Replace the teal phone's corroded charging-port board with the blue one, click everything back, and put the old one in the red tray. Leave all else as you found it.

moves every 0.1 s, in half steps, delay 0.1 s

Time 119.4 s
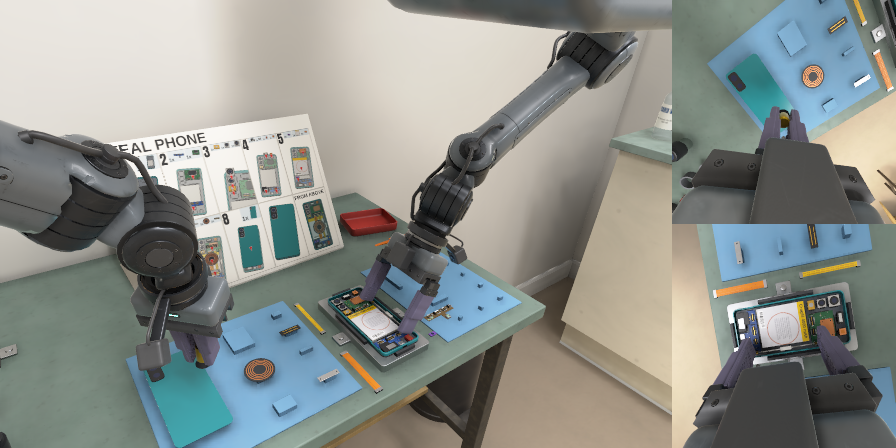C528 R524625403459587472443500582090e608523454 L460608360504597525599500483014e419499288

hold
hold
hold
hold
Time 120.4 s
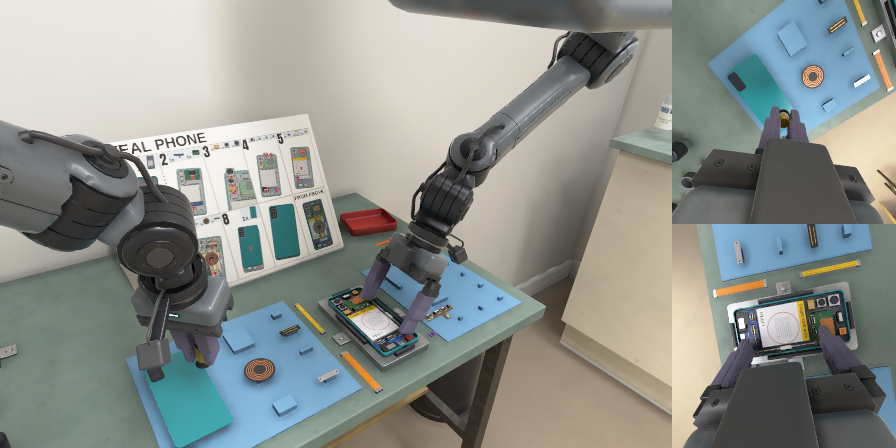C528 R523623403459587472443500582094e609522454 L460608360504597525599500483014e419499288

R475478449505500494500
R464486427507500490500
R461500419508500487500e426542472
R461512419507500490500e423542462
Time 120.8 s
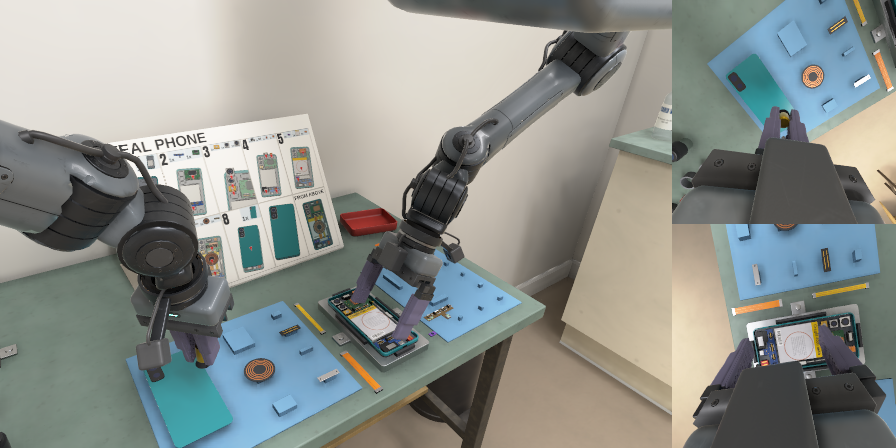C528 R517620390464590475443500582094e597529450 L460608360504597525599500483014e419499288

R467522430507500493500e436540455 L498500501502500499500
R478528449504500495500
R486526471 L502500499
R495516489
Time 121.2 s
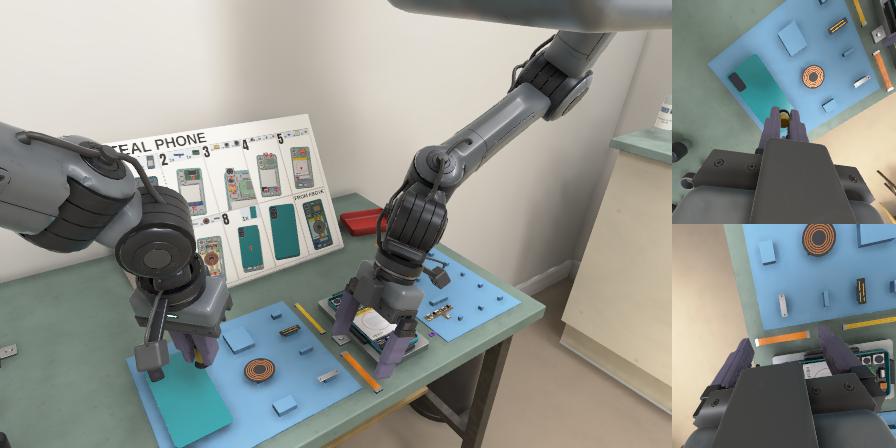C528 R511625376469593479443500582094e587536442 L460608360505597526599500483014e419499288

hold
R501500502
hold
hold
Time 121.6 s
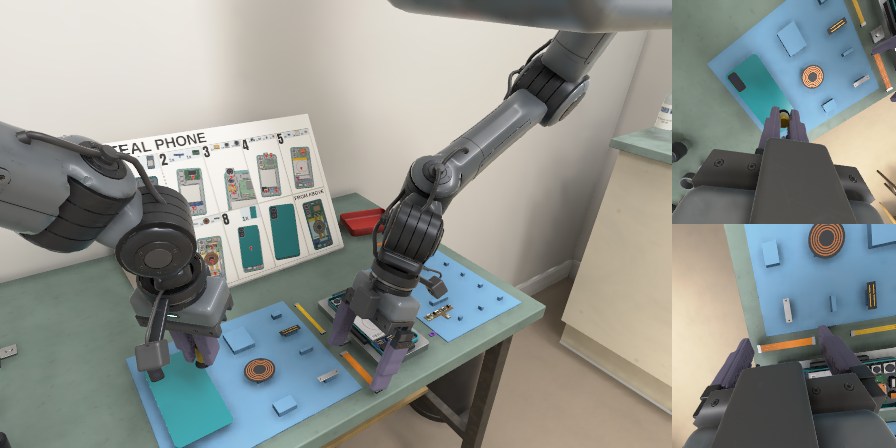C528 R511626376469593479443500582094e587536442 L460608360505597526599500483014e419499288

hold
R500504500
R500510500
R499514498
R499514498
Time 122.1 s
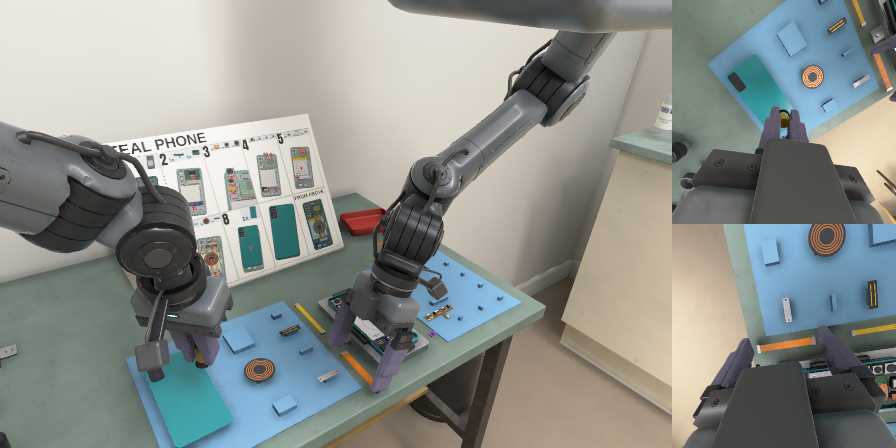C528 R511627376469593479443500582094e587537441 L460608360505597526599500483014e419499288

R502512499
hold
R500502500
hold
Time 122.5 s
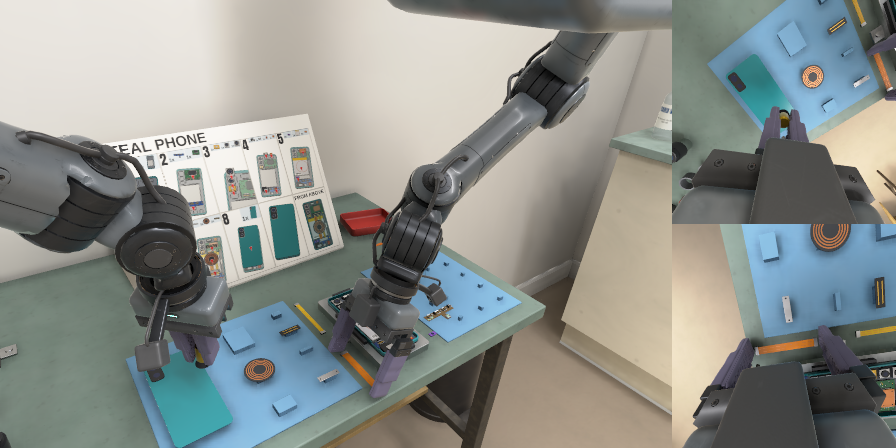C528 R511629376469593479443500582094e587537441 L460608360505597526599500483014e419499288

hold
hold
hold
R500500500499500498494
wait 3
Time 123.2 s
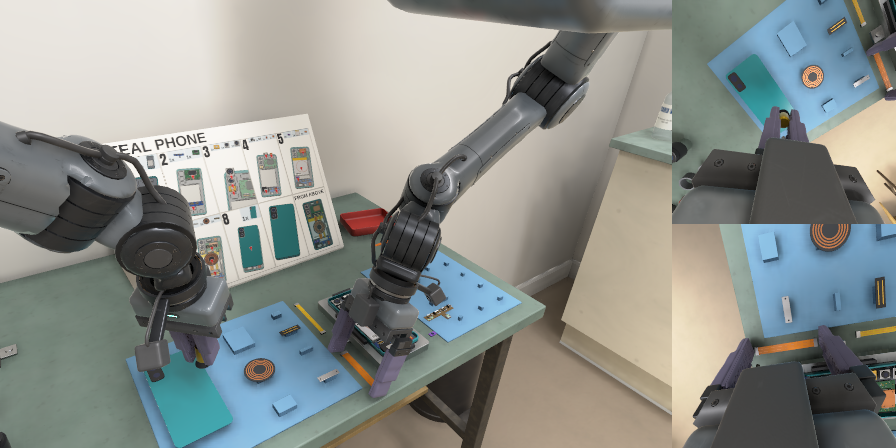C528 R511629376470593478443500582092e586537441 L460608360505597526599500483014e419499288

hold
R500500500500500500496
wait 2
R500494500500500500509
R500486500
R501474504
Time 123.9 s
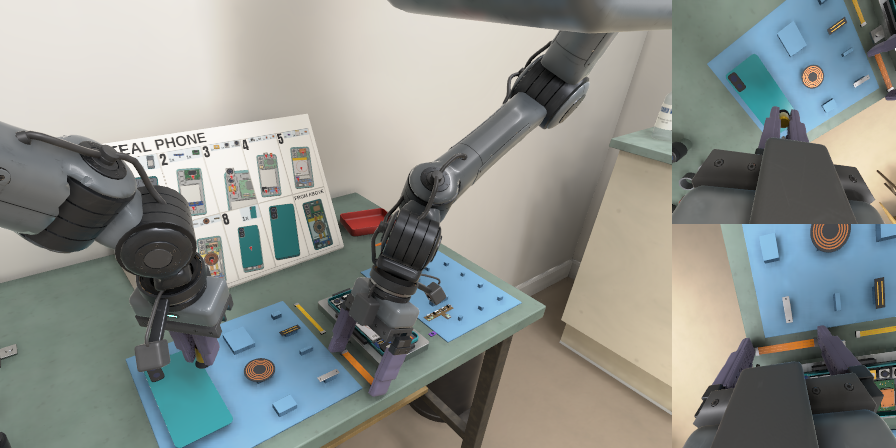C528 R511628376470593478443500582091e587537441 L460608360505597526599500483014e419499288

R503468515
R510472537
R517480562e525470538
R523490580e532464544
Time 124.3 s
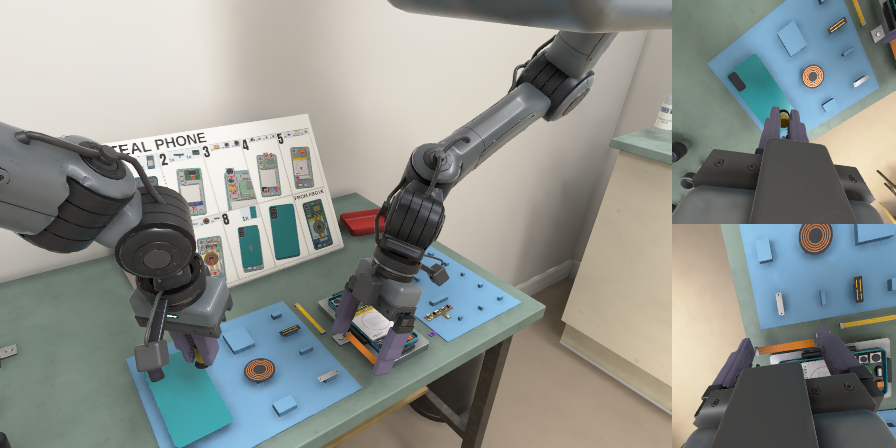C528 R513622383469593478443500582092e591533447 L460608360505596526599500483014e419499288

R525500586
R519504568
R513504545 L500500500
R505504521
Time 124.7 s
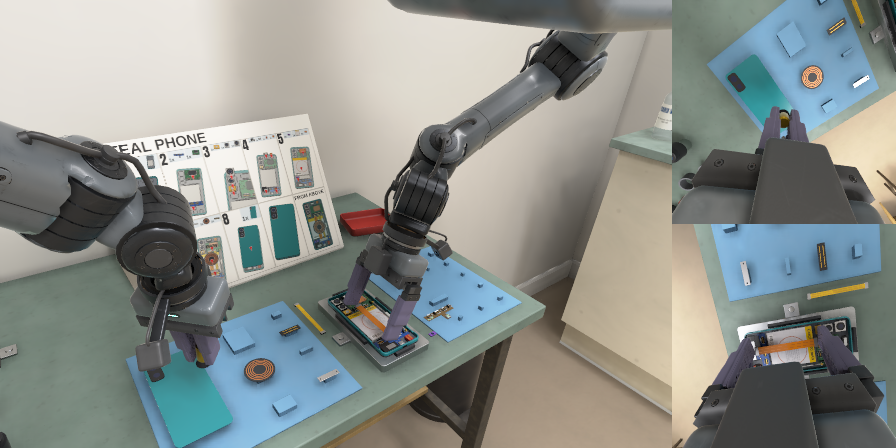C528 R517622397470593478443500582092e596528452 L460608360505596526599500483014e419499288

R502502506
hold
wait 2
R500504500
R499508498
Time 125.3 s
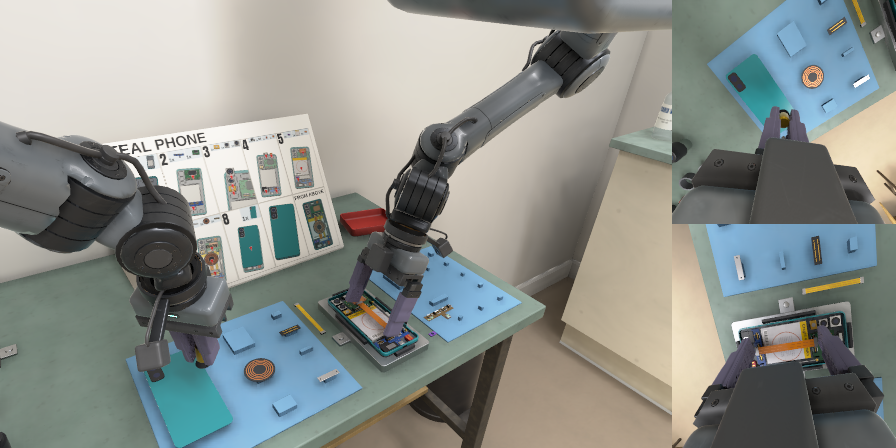C528 R517622399470593478443500582092e598527453 L460608360505597526599500483014e419499288

R499510498
R498510501
R500510500
R500510500
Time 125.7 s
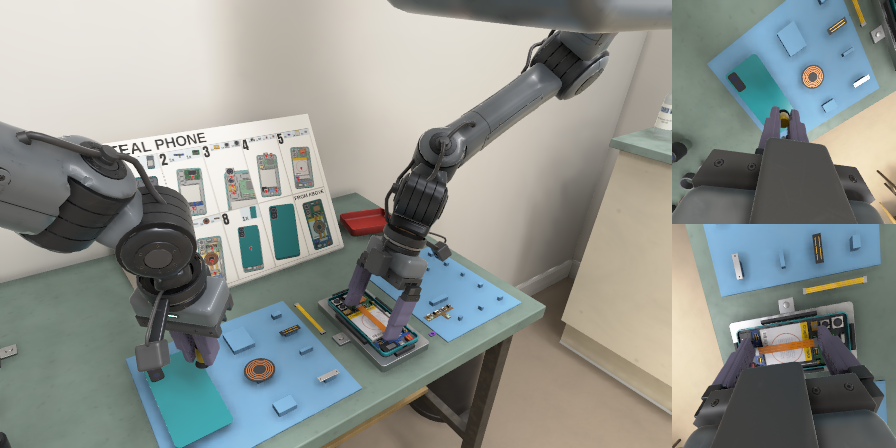C528 R517624399470593478443500582092e597527452 L460608360505597526599500483014e419499288

R500508500
R501508502
hold
R501508502502500499500
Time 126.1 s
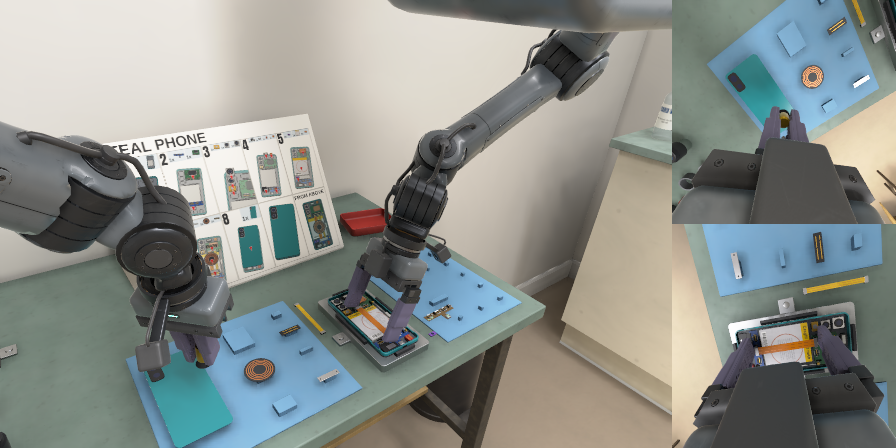C528 R517625399469593478443500582092e597528452 L460608360505597526599500483014e419499288

hold
hold
R501504502
R501502502
R501500502
hold
hold
R501500502500500500510
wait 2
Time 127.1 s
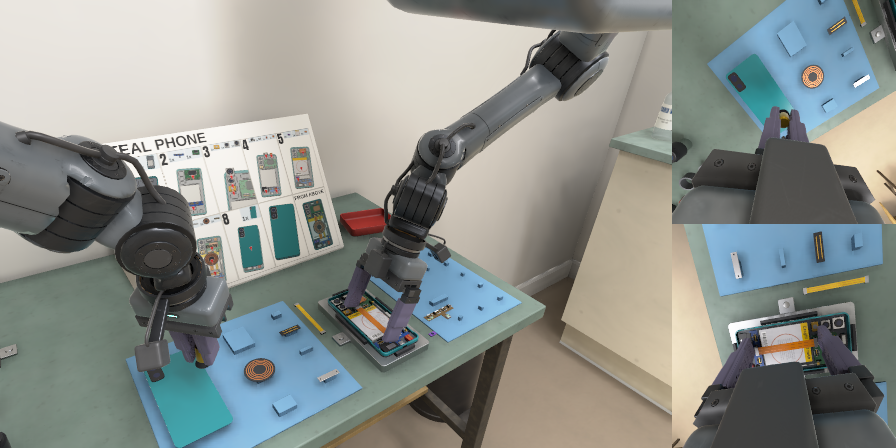C528 R517625399470593478442500582092e597528452 L460608360505597526599500483014e419499288

hold
hold
hold
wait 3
R498492501
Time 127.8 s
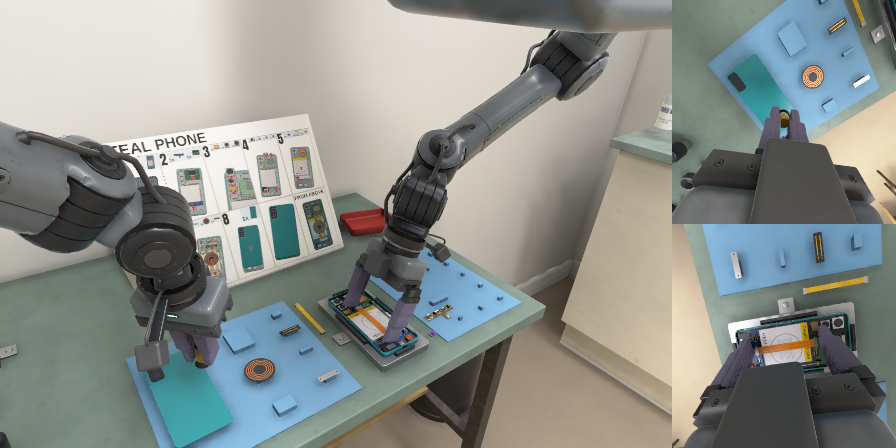C528 R517625399470593478442500582094e597528452 L460608360505597526599500483014e419499288

R490482503
R467476506
R445476513
R426484517e438498503
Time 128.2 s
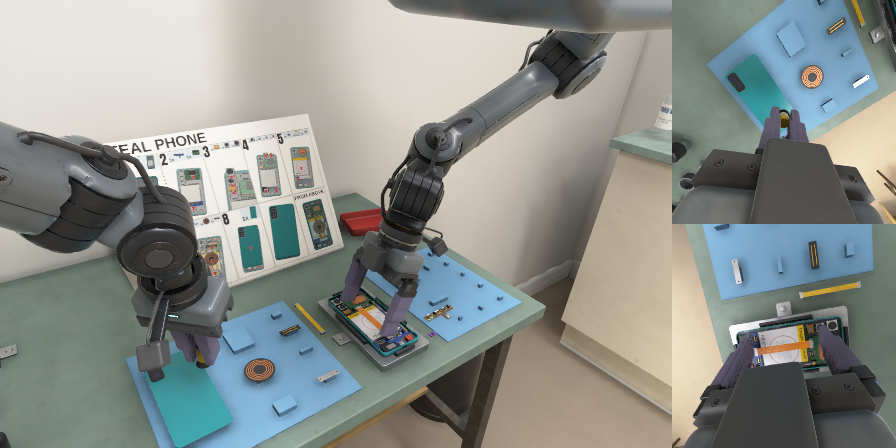C528 R514622400470593479442500582094e595527453 L460608360505597526599500483014e419499288

R414496518e426502497
R414510518501500502500e429506487
R427522516e437508481
R452526512
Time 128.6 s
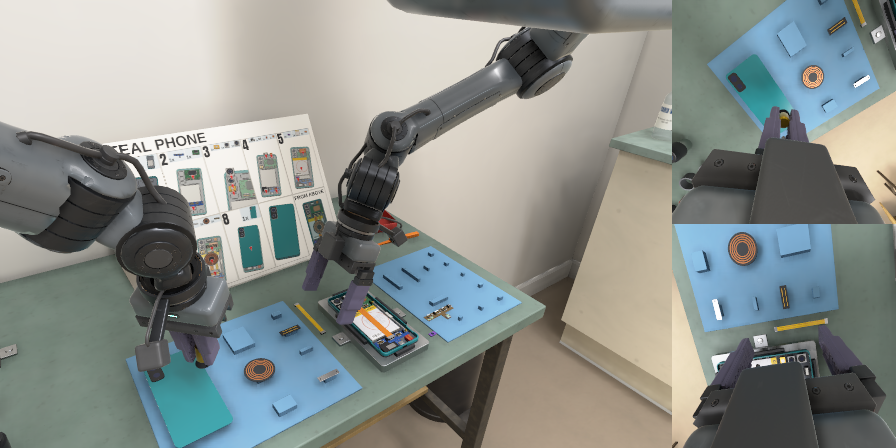C528 R497621403469593479442500582094e581528452 L460608360505597526599500483014e419499288

R471524508
R488516504
R497506500
hold
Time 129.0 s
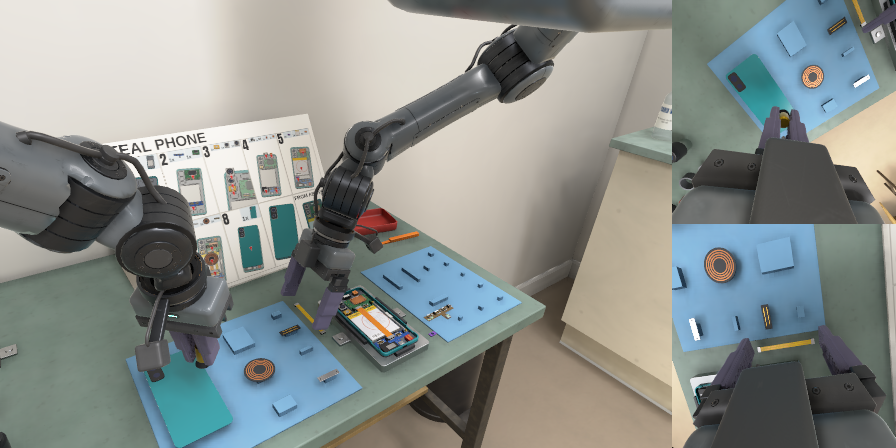C528 R489626405469593479442499582094e573529449 L460608360505597526599500483014e419499288

hold
hold
R500504500
R500510497
R500514497499500498500
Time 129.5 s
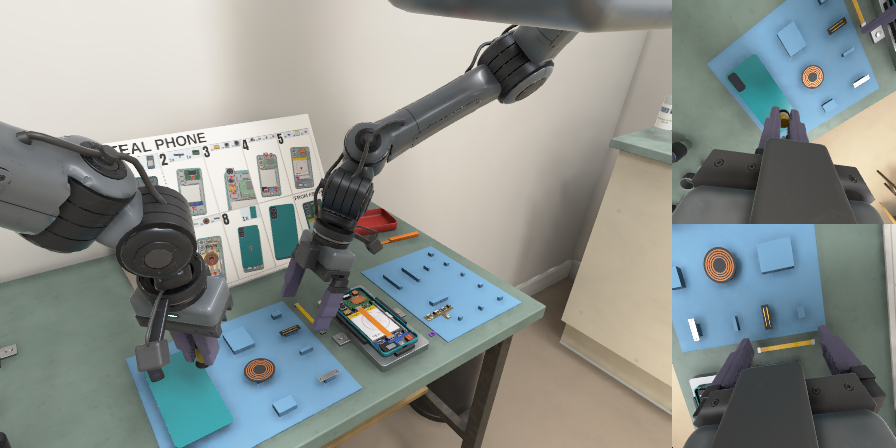C528 R489626405469593479442499582094e573530448 L460608360505597526599500483014e419499288

R500516500
R500512500
hold
R500502500
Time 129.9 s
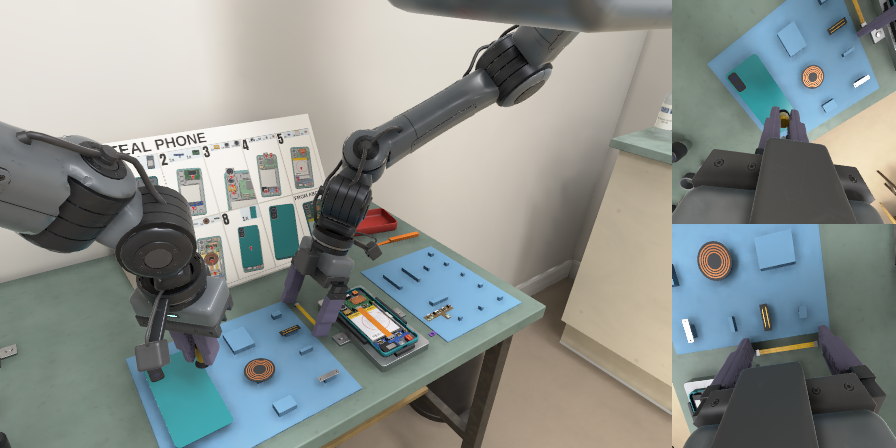C528 R489629405470593479442500582094e573530447 L460608360505597526599500483014e419499288

hold
hold
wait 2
R500500500500502500494
hold
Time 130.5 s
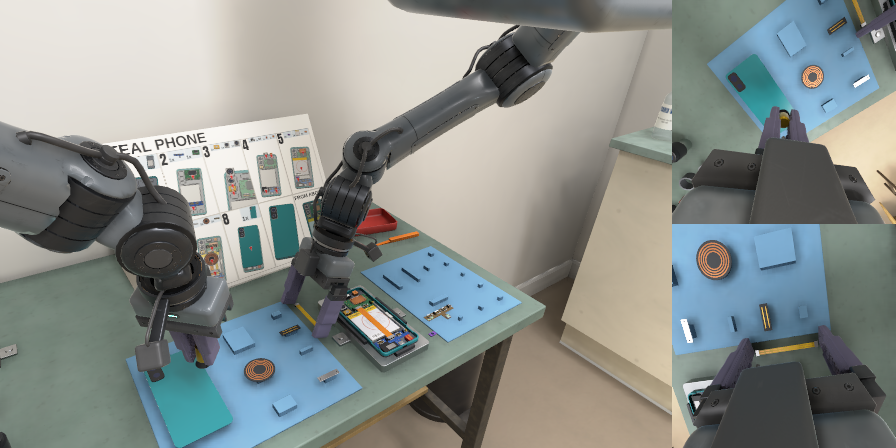C528 R489629405470593479442500582094e573530447 L460608360505597526599500483014e419499288

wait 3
R500500500500500500496
hold
hold
R500494500500500500509
R502486499
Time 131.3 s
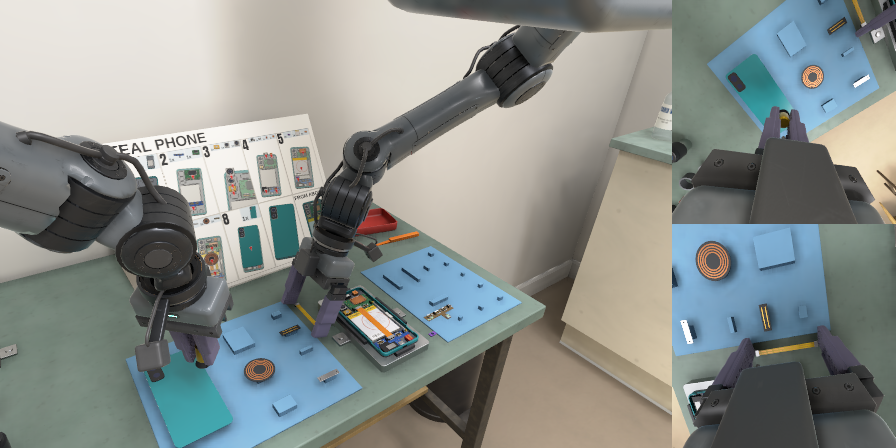C528 R489629405470593479443500582091e573530447 L460608360505597526599500483014e419499288

R503478500
R510472500
R529472496
R551478493
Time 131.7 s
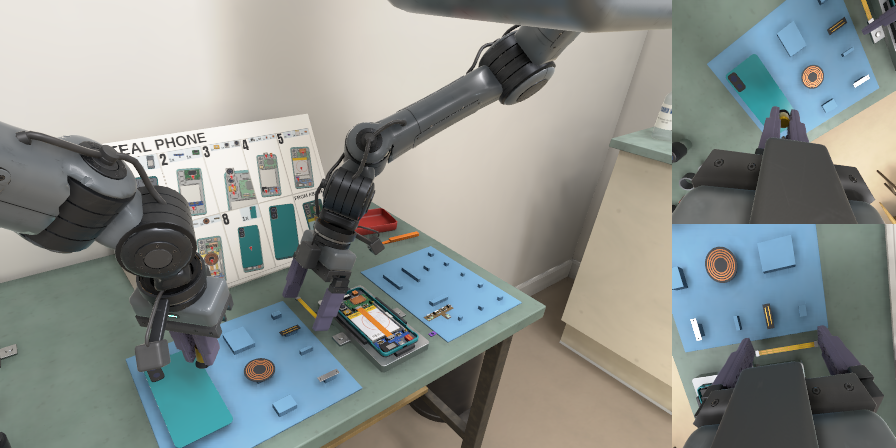C528 R491624405469593479443500582092e577529450 L460608360505596526599500483014e419499288

R573488489
R587496487e573488519
R591502486
R583502489
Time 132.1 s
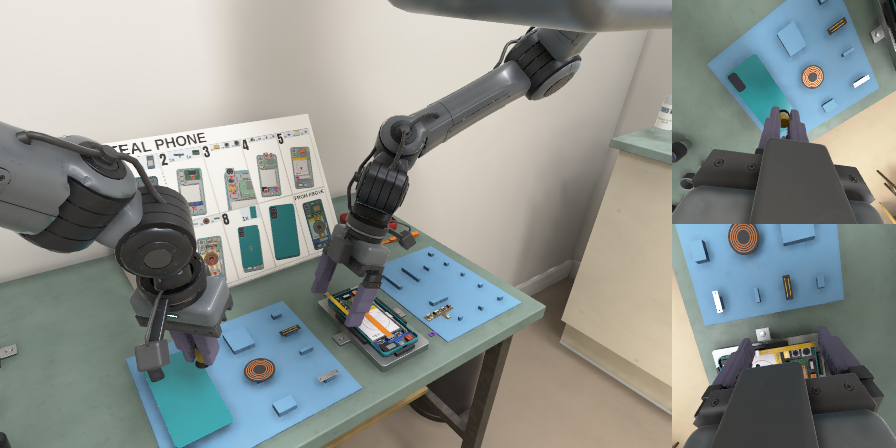C528 R508622402469593479443500582092e592527453 L460608360505596526599500483014e419499288

R563504492
R540506493
R518504497
hold
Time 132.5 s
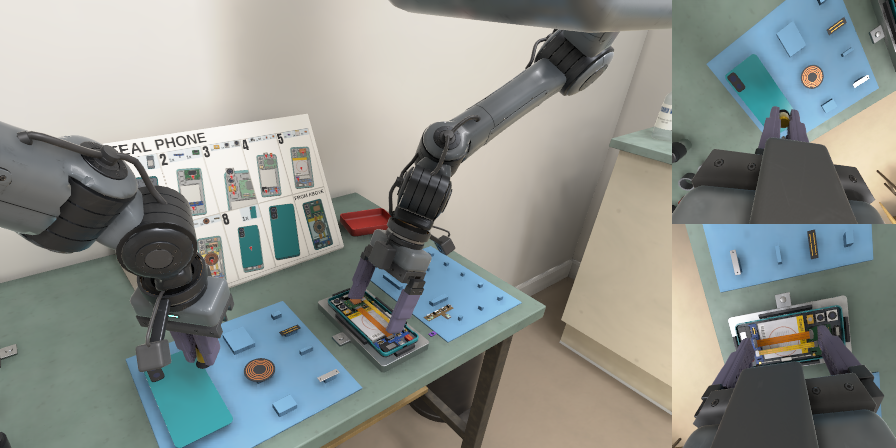C528 R519622401470593479443500582092e600526453 L460608360505597526599500483014e419499288

hold
hold
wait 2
R498506501
R498510501
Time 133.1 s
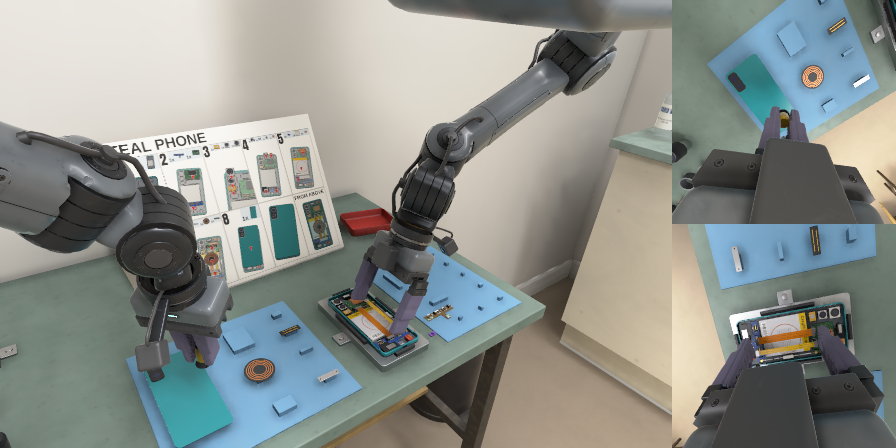C528 R520623401470593479443500582092e600526453 L460608360505597526599500483014e419499288

R499512498
R500512497
R500510500
R500508500
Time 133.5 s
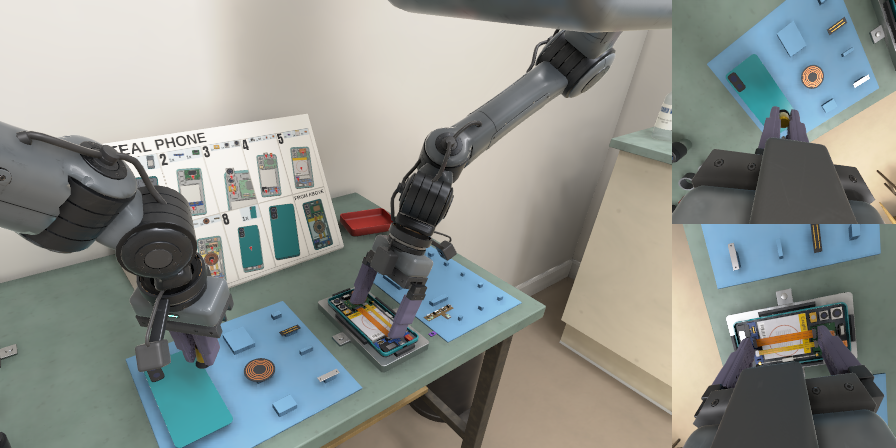C528 R520625401469593479443500582092e600527453 L460608360505597526599500483014e419499288

hold
hold
R500504500
R500502500
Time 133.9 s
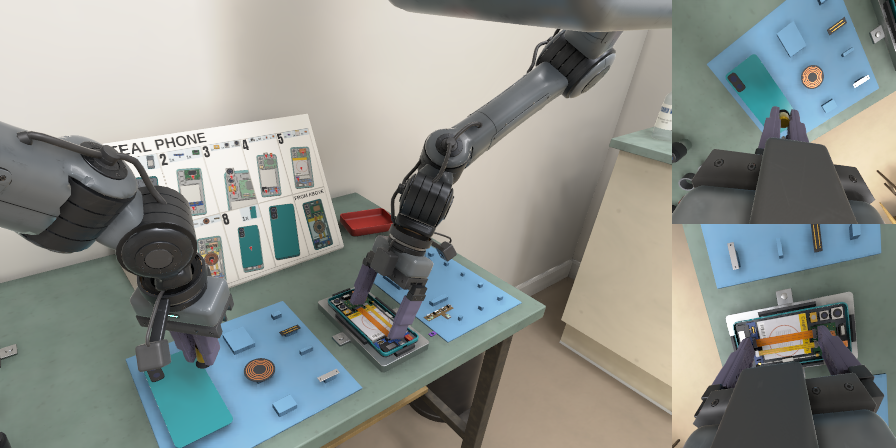C528 R520625401469593479443500582092e600527453 L460608360505597526599500483014e419499288

hold
hold
R500502500498500501510
hold
hold
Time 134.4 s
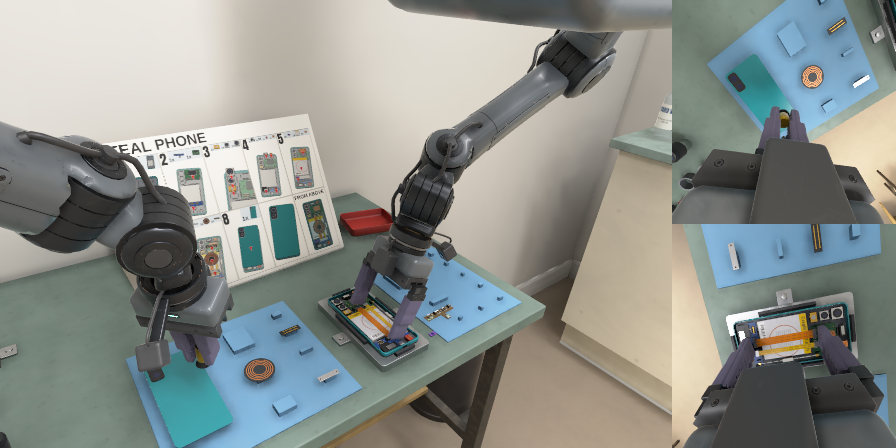C528 R520625401469593479443500582092e600526453 L460608360505597526599500483014e419499288

hold
hold
hold
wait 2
R506490501499500498460
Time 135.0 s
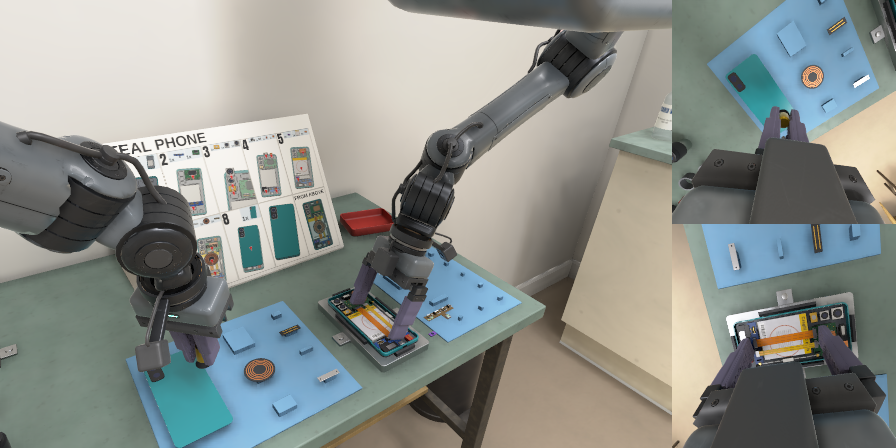C528 R520625400469593479443500582094e600526453 L460608360505597526599500483014e419499288

R514480499500500500460
R538474495498500504460
R565478488495498506500
R581498486495498506460
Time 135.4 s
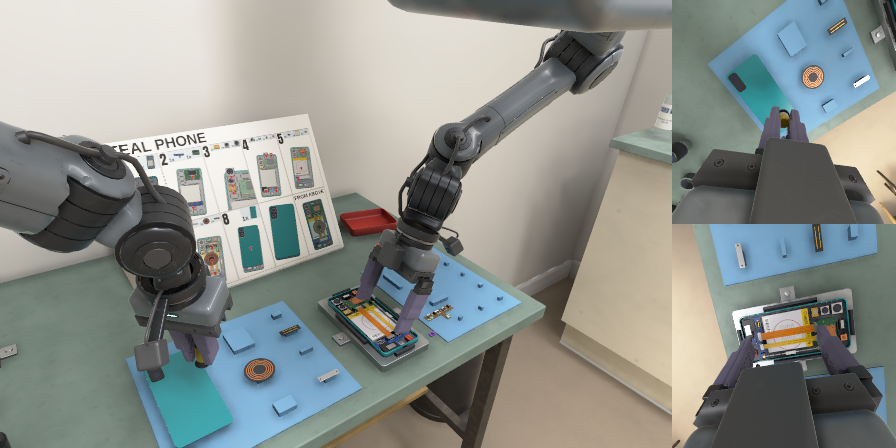C528 R525621400467592478443500582076e609523454 L460608360505597526599500483014e419499288

R581516486495500506460e565478495
R559526489496500505460
R535528497500500503460
R516518498500500500460
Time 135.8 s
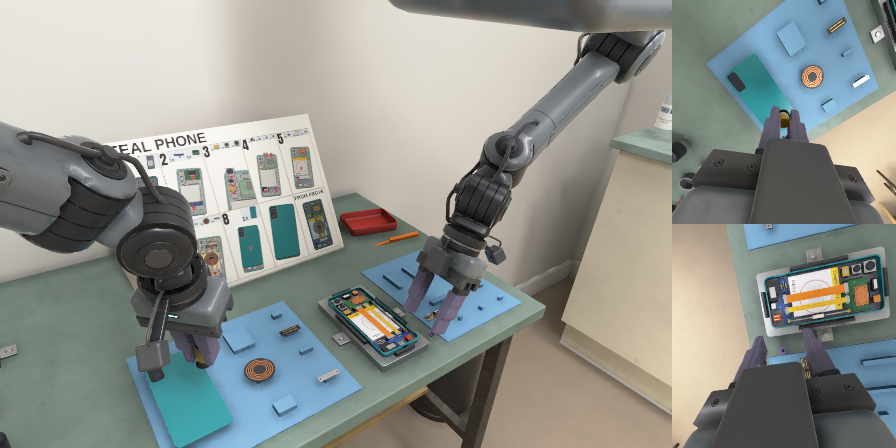C528 R540623397464590475443500582054e618520453 L460608360505597526599500483014e419499288

R506506498500500500470
hold
hold
hold
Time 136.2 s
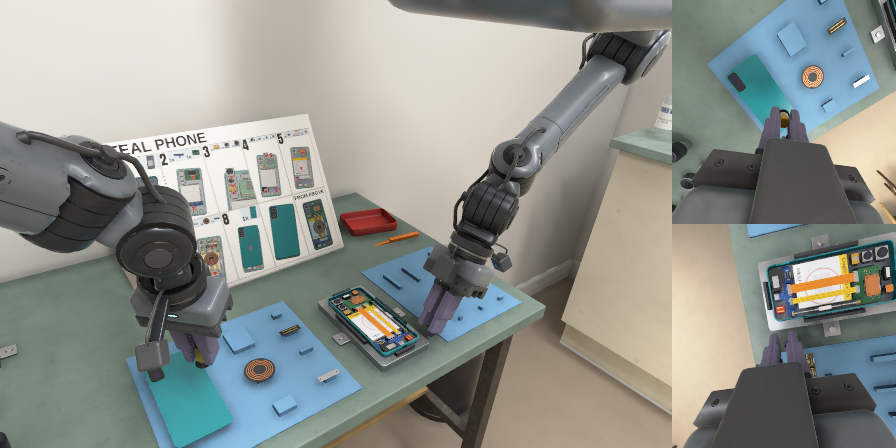C528 R542626397464590475443500582013e620520452 L460608360505597526599500483014e419499288

R500504500
R500510500
R500514500
R501516502
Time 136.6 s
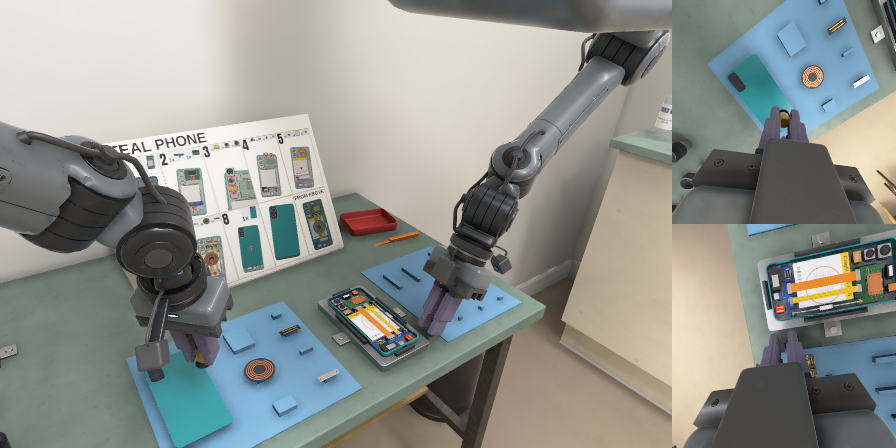C528 R542627397464590475442500582013e619521451 L460608360505597526599500483014e419499288

R501512502
R500506500
hold
hold
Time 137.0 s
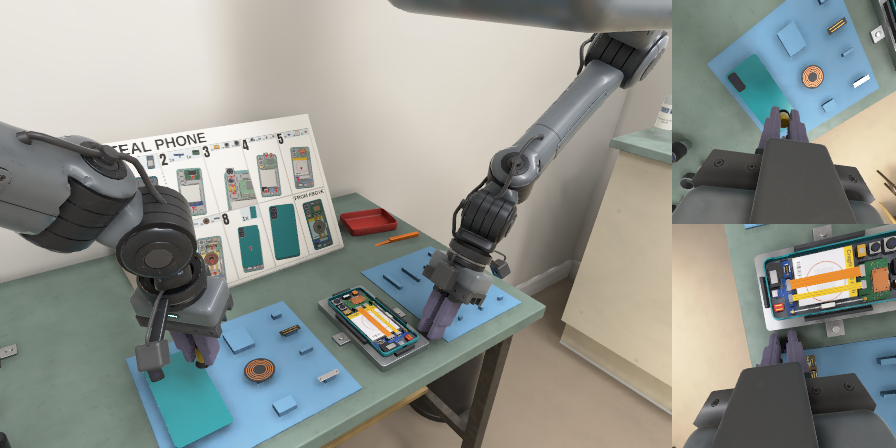C528 R542629397464590475443500582013e619522451 L460608360505597526599500483014e419499288

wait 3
R500500500500500500496
hold
R500500500500500500496
hold
R500500500499500498497
hold
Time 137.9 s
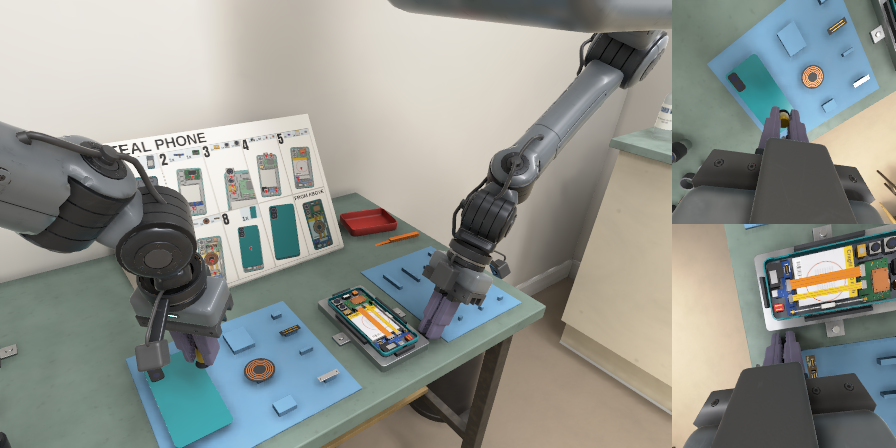C528 R542629397464590475443500582008e619522451 L460608360505597526599500483014e419499288

hold
hold
R502498499
R500490500
R497480500
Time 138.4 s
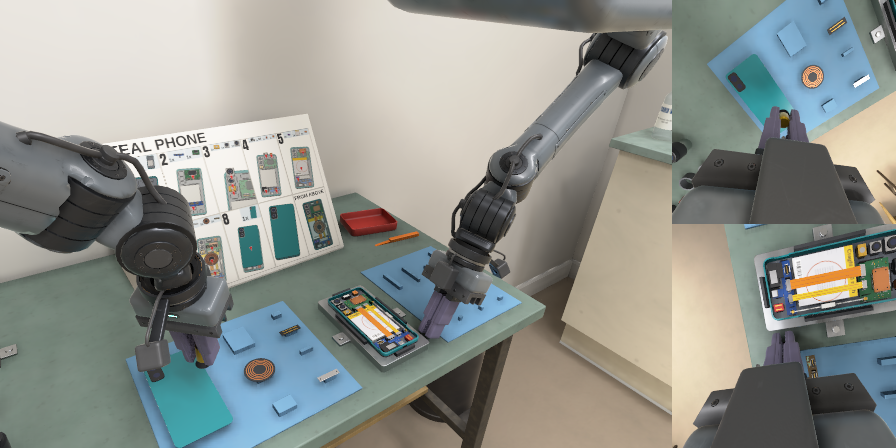C528 R542629397465590474443501582006e619521451 L460608360505597526599500483014e419499288

R493470497
R477468489
R449474478
R426486469
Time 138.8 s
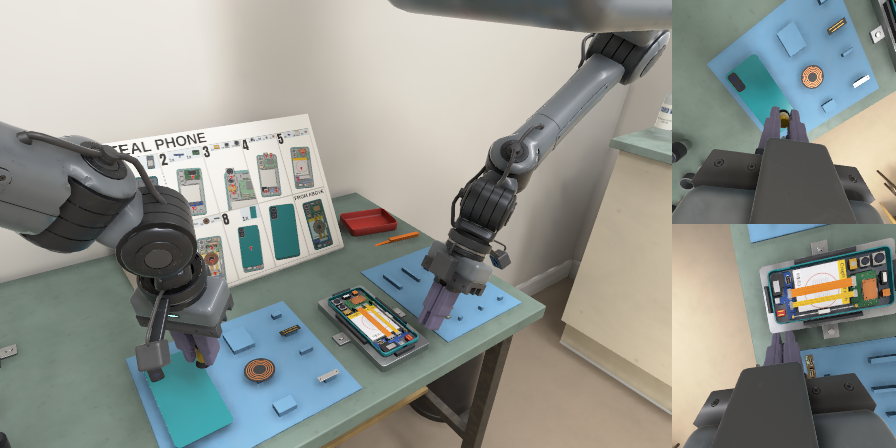C528 R539623396465590474443501582006e616522452 L460608360505596526599500483014e419499288

R414496463500502500500e427538491
R422502467e430534489
R444504477e449524487
R471504487e471514491
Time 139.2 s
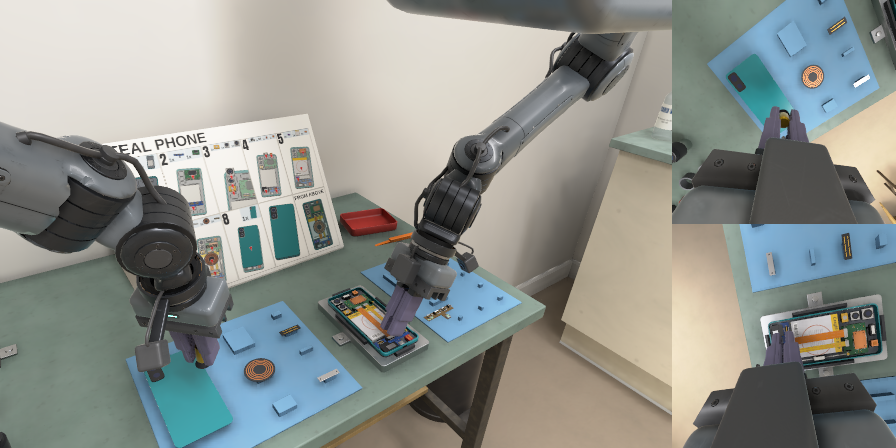C528 R521622388464590475443501582006e602529450 L460608360505597526599500483014e419499288

R491502494
R499500498
hold
hold
